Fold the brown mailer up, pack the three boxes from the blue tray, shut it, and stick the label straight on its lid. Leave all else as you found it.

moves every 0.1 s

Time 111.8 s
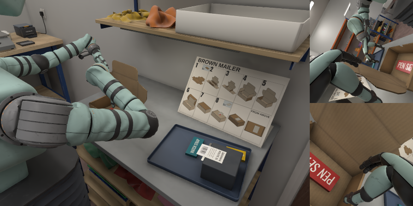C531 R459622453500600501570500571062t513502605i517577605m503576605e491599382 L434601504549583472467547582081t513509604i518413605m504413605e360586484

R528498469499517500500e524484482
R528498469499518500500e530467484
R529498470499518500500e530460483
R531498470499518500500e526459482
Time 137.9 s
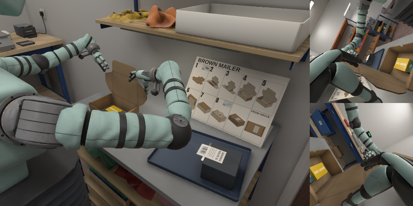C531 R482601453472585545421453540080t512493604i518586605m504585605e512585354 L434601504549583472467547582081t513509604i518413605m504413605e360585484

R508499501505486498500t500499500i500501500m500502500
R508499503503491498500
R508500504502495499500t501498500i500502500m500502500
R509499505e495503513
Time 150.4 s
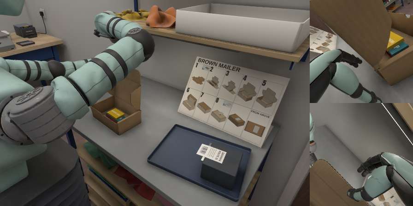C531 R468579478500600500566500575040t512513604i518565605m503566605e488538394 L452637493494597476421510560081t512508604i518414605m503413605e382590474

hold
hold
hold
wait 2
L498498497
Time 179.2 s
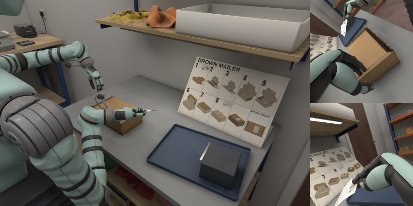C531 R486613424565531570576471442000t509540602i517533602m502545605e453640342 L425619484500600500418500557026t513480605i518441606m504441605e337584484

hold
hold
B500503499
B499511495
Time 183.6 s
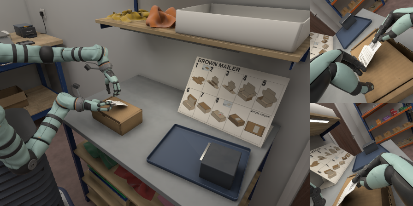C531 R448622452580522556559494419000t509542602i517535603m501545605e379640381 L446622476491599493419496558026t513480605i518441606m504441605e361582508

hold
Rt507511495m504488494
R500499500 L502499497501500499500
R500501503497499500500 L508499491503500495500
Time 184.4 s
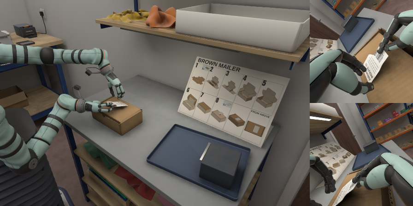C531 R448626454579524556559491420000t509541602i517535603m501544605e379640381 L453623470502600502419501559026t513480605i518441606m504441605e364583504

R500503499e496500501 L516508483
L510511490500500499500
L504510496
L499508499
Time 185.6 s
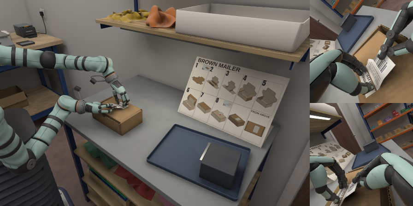C531 R448627454579524556559491420000t509541602i517535603m501544605e378640381 L458630465503600502419501559027t512481605i517441606m504441605e369585495

Li500499499
Rt503506497i500499499m502493496
Rt500501500i500499500m500499500 Lt501499500
Rt500499500i500501500m500501500
Rt500498500i500502501m500501500
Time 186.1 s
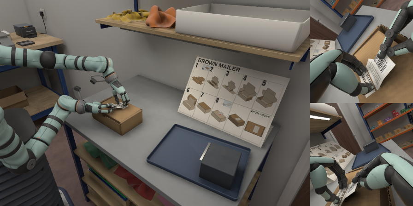C531 R448627454579524556559491420000t508540602i517535603m500546606e378640381 L458630465503600502419501559027t512481604i518441605m504441605e369585495

Rt501497500i500503501m500501499
Rt501496500i500504501m500502499 Lt501497500m500501500
Rt503488501i501513502m500507499 Lt501493499i500503500m500502499
Rt505479502i501523502m502510499 Lt501489498i500505499m500504499
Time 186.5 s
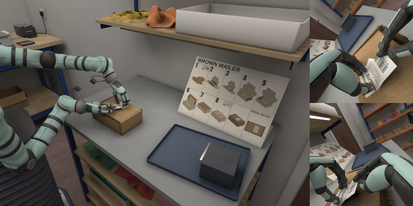C531 R448627454579524556559491420000t507538602i517538603m500549605e378640381 L458630465503600502420501559027t512481604i518441605m504441605e369586495

Rt506471502i501530500m502514499
Rt508469501i500528499m502510500 Lm500502500
Rt506473500i499512500m502505501 Lt501497500m500499501
Rt504480499i499499501 Lt501501500i500498501m500499501
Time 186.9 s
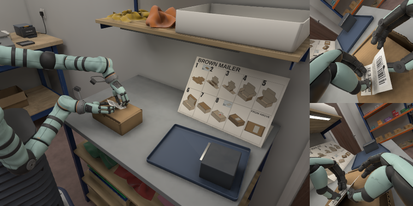C531 R448627453579524556559491420039t515513603i518567603m502562605e378640381 L458631464503600502420502559014t512472603i518446603m504445604e368586495

Rt503487499i500494502 Lt501504501i500497501m500497501
Rt502493500 Lt501505501
Rt501498501
Rt500501501 Lt500506501i500496501
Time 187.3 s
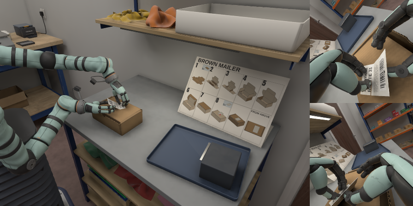C531 R448627454579524556559491420044t517506603i518562605m503562606e378640381 L458631465503600502420502559015t512473603i518446604m504445604e368586495

Rt498503500 Lt500506502
Rt497503500
Rt497504500 Lm499497501
Rt497506500 Li500497501
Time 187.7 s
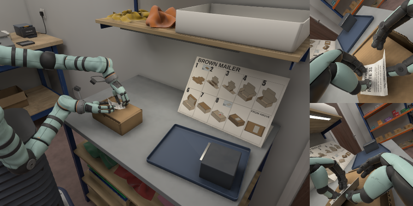C531 R447626454579524556560491420041t514508604i518562605m503562606e378640381 L458631465503600502419502559016t513473603i518444604m504443604e368586495

Rt497507500 Lt500507502
Rt498508500
Rt498509500
Rt499509500
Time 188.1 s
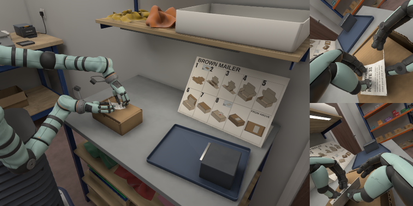C531 R447626454579524556559491420037t512512604i518562605m503562606e378640381 L458631465504600502419502559017t513473603i518444604m503442604e368586495

Rt499509500 Lt500505502m500501501
Rt501504500
R498499498t501498500i500502500m500502499
R495498494 Lt500505501
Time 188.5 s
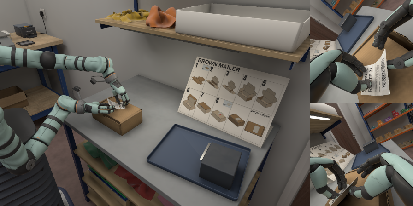C531 R447626453579524556559491420032t512518604i518562605m503562605e377640381 L458631465503600502419502559018t513473604i518443605m503443605e368586495

R492497489m500502500e497502490
R490495485e499502485
R494490482e501502485
R503483480e504501488 Lt500506501m500498500
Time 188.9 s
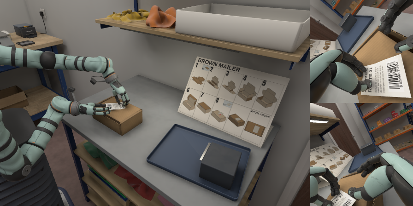C531 R444624447579524556560491420036t512516604i518563605m503564605e377641375 L458631465504600502419502559018t513474603i518443605m503444605e368586495

R510478481e508501491 Lt500504501m500501500
R514481484
R515484486
R516484486
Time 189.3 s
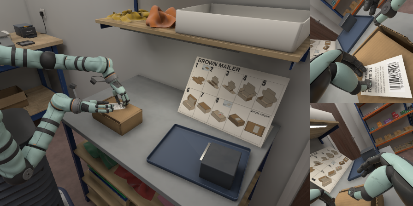C531 R450615439579524557560491420036t512515604i518563605m503564605e380641371 L458631465504600502419502559018t513474603i518443605m503444605e368586495

R517486486
R519490486
R521493486e515499491
R521494486e516498490
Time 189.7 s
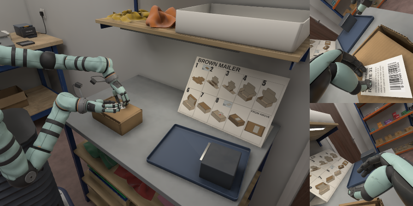C531 R459612433579524557560491420036t512515604i518563605m503564605e385641368 L458631465504600502419502559018t513474603i518443605m503444605e368586495

R521494485e514498491
R521495486e513498491
R522497486e513498491
R522497486e513498491
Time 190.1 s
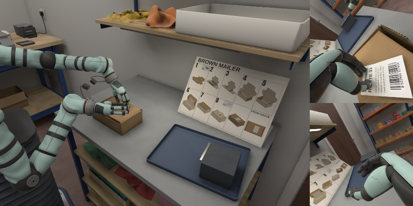C531 R468610427579524556560491420036t512515604i518563605m503564605e391640364 L458631465504600502419502559018t513474603i518443605m503444605e368586495

R517498489e511498493
R508498495
hold
hold
hold
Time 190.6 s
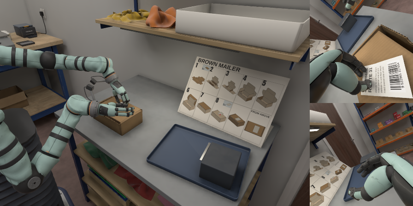C531 R473610424579524556560491420036t512515604i518563605m503564605e394640362 L458631465504600502419502559018t513474603i518443605m503444605e368586495

hold
hold
R499500501
hold
R500499501
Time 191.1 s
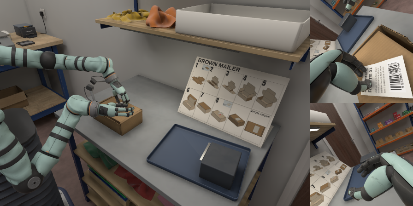C531 R473610424579524556559491420036t512515604i518563605m503564605e394640362 L458631465504600502419502559018t513474603i518443605m503444605e368586495

R500499501
hold
L498505501500499500500
L498505501500495500500
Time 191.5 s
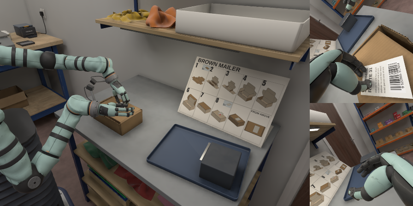C531 R473610424579524556559491420036t512515604i518563605m503564605e394640362 L458631465504600502419502559018t513474603i518443605m503444605e368586496

L498505501500491500500
L499505502500489500500
L499505502500488500500
L499505502500488500500
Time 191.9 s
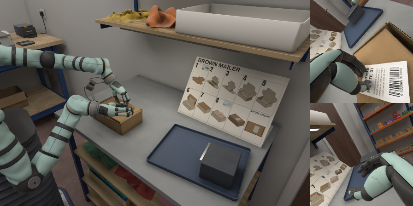C531 R473610424579524556559491420036t512515604i518563605m503564605e394640362 L458631465504600502410502544017t511474603i518443605m503445605e367586497

L499504501500489500500
L499504501501493501500t502506501m500497500
hold
L498504501500499500500
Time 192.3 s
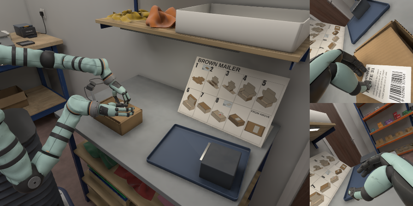C531 R473610424579524556559491420036t512515604i518563605m503564605e394640362 L458631465503600503407501536019t511475603i518443604m503443605e367585498

hold
hold
R516501488e503498494 L498496501
R534503475e508497487 L498488501
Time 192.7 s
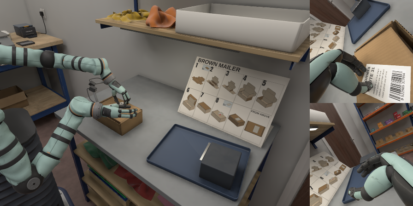C531 R478611421579524556560491420036t512515604i518563605m503564605e394639361 L458630465503600503407502536024t513478604i518442605m503442605e367585498

R539504470e514494481 L495487497500494499500t500503501i500499501
R538504470e519492478 L491493495500487498500
R538502470e516492484 L489496494500485498500
R538502470e513493489 L489497495499485498500
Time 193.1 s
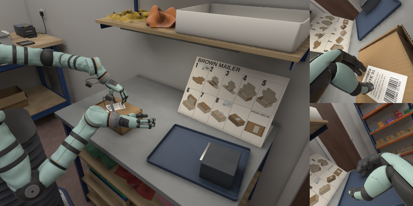C531 R496613408579524557560491420036t512515604i518563605m503564605e401636353 L455627463505600503402504518026t513480605i518441606m503442605e365584502

R538503470e516491487 L489497495499485498500
R539504471e520488484 L489498495500485499500
R540503471e522485484 L489497495500485499500
R536503472e521485486 L488497495499485498500
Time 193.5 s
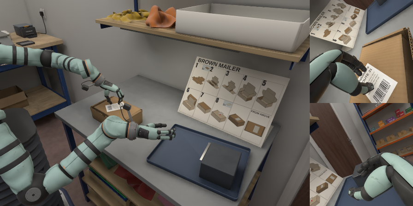C531 R514616395579524557560491420036t512515604i518563605m503564605e409631346 L451626461507600504400507495026t513480605i518441606m503442605e364586502

R521501482 L487497495499485498500
L488498495500485498500
R499497499 L488499496500485498500e502503495
L488500497499486498500e502503496
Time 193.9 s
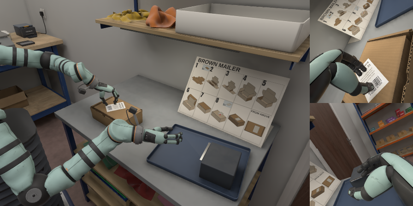C531 R517616392579524556560491420036t512515604i518563605m503564605e412629344 L446626459509599505404510472026t513480605i518441606m503442605e364588501

L492500498500491499500
hold
L499499500500500500500
hold
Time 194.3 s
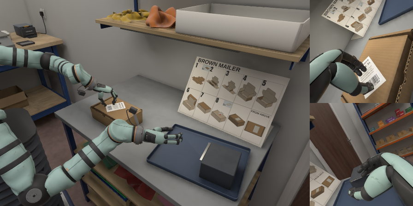C531 R517616392579524556559491420036t512515604i518563605m503564605e412629344 L445627459509599505406511467026t513480605i518441606m503442605e364589501

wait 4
L498498500
R498497500
hold
hold
hold
Lt500501500i500498500
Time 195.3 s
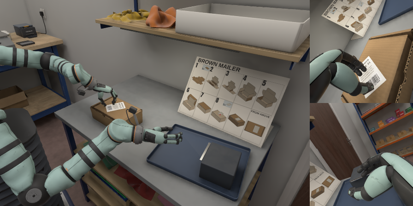C531 R517616392579524556559491420036t512515604i518563605m503564605e412629344 L445627459509599505406511467026t513480605i518441606m503442605e364589501

Lt500507501i499491501m500506497
Lt500518501i497480501m501518482
Lt501523500i496474499m502520469
Lt500524498i496480497m502515464
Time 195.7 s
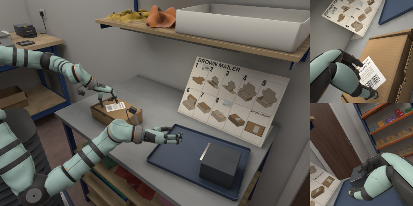C531 R517616392579524556559491420036t512515604i518563605m503564605e412629344 L445627459509599505406511467046t513498606i515419606m504461582e364589501

Li497488497m501506477
Li499495498m500501487
hold
Lm500500497
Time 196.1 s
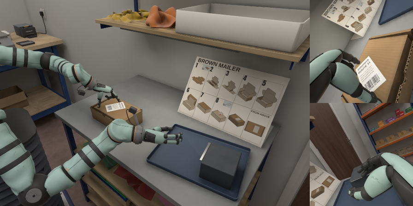C531 R517616392579524556559491420036t512515604i518563605m503564605e412629344 L445627459509599505406511467060t512510603i513412604m505463564e364589501

hold
L498499500t500494501i499505501
L498504500t500491499i499511497
L499509500t500491498i500512494
L499510500t500490492i500514487
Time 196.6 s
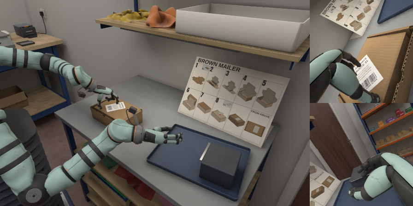C531 R517616392579524556559491420036t512515604i518563605m503564605e412629344 L445629459509599505406511467046t512502603i512422602m505464563e364590501

L498508501t500488488i500507492
L498506501t501490497i501504501m500500499
L499505500t500500497i500500498
Lt500499496i500502497
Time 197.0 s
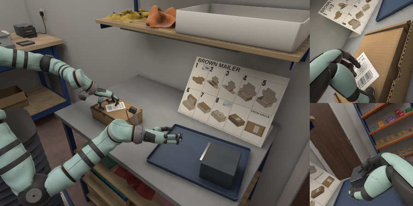C531 R517616392579524556559491420036t512515604i518563605m503564605e412629344 L445633459509599505406511467032t513492596i513430595m505464562e363592500

Lt500497499i500505498
Lt500488498i501511498m500500498
Lt501483496i503516494m500500497
Lt500502498i500496500m500500501
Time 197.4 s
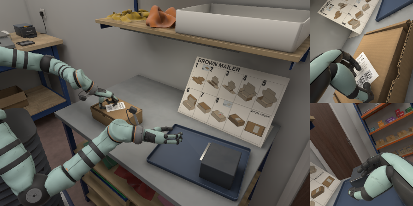C531 R517616392579524556559491420036t512515604i518563605m503564605e412629344 L445633459509599505406510467018t513483593i514440592m505463560e363592500

Lt500508498i499491500
hold
Lt500505499
hold
L498499500
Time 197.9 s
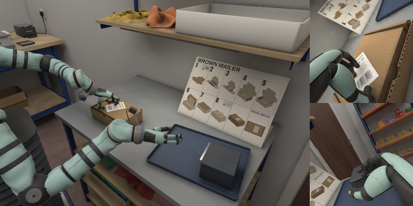C531 R517616392579524556559491420036t512515604i518563605m503564605e412629344 L445633459509599505406511467030t513490591i513431592m505464562e363592500

L498500500
L499501501
L500501501
L500500500
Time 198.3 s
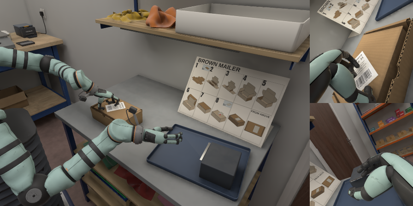C531 R517616392579524556559491420036t512515604i518563605m503564605e412629344 L445634459509599505406510467030t513490591i513431592m505464562e363592500

L500499500
hold
hold
L499498500501500497500
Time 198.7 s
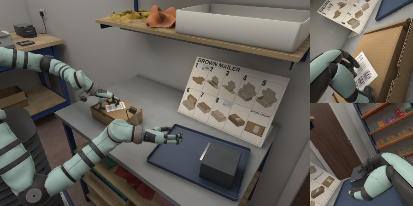C531 R517616392579524556559491420036t512515604i518563605m503564605e412629344 L445634459509599505406511468030t513490591i513431592m505464562e363592500

L499497500502501493500
L499498501
L500500501501500498500
hold
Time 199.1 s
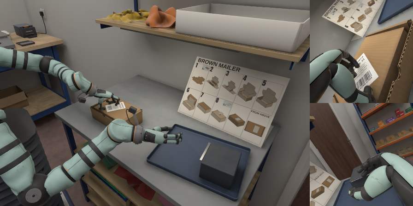C531 R517616392579524556559491420036t512515604i518563605m503564605e412629344 L446634459516598507407517469030t513490591i513431592m505464562e362593500

hold
hold
L501500501
L502500502
L502500502
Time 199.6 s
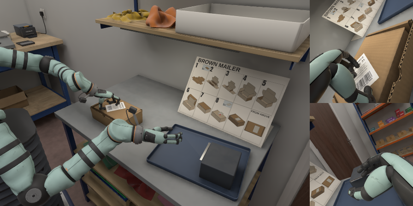C531 R517616392579524556559491420036t512515604i518563605m503564605e412629344 L446634459516599507407517468030t513490591i513431592m505464562e362593500

L502500501
L502500501
L502500502
L503500502
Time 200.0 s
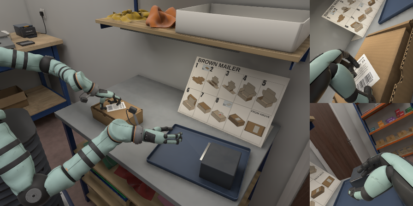C531 R517616392579524556559491420036t512515604i518563605m503564605e412629344 L447634460515599507407517468030t513490591i513431592m505464562e363593500

hold
L501500500
hold
hold
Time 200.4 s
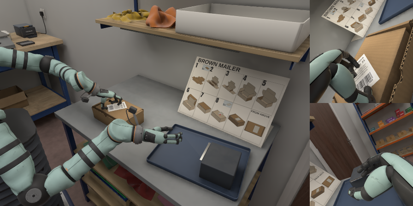C531 R517616392579524556559491420036t512515604i518563605m503564605e412629344 L449634460516599507407517468030t512490591i513431592m505464562e363592499

Lt500501500
hold
L499499501
L499498501
L500498501
L501497501
L501497501t500499500
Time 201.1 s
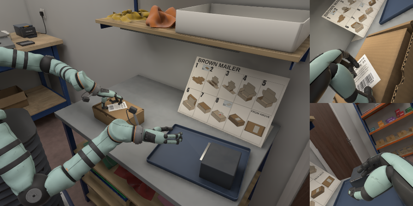C531 R517616392579524556559491420036t512515604i518563605m503564605e412629344 L449633461516598507407517468031t513491591i513431592m505464562e363592499

L500496501
L500495500
L501495500
L501495501
